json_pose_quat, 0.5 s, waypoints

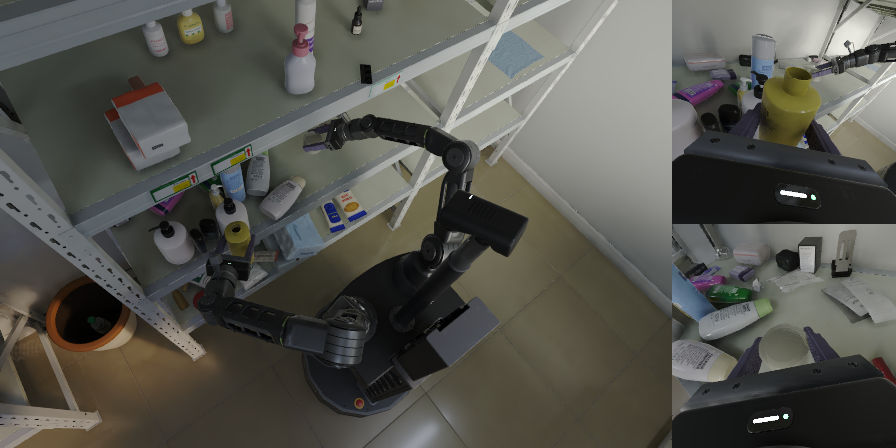R 689 -106 1096, 61 54 -58, 67 -74 0, 67. L 426 333 1209, 68 -62 -39, -67 -74 0, 67. Camera -88 498 2312, 32 -35 -88, -59 -80 10
{"right": {"position": [0.689, -0.106, 1.096], "rotation": [0.164, -0.830, -0.317, -0.427], "gripper": 0.067}, "left": {"position": [0.426, 0.333, 1.209], "rotation": [0.198, 0.777, -0.300, 0.517], "gripper": 0.067}}

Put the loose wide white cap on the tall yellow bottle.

{"right": {"position": [0.600, -0.086, 1.143], "rotation": [0.156, -0.845, -0.364, -0.360], "gripper": 0.052}, "left": {"position": [0.402, 0.159, 1.116], "rotation": [0.299, 0.703, -0.446, 0.467], "gripper": 0.052}}
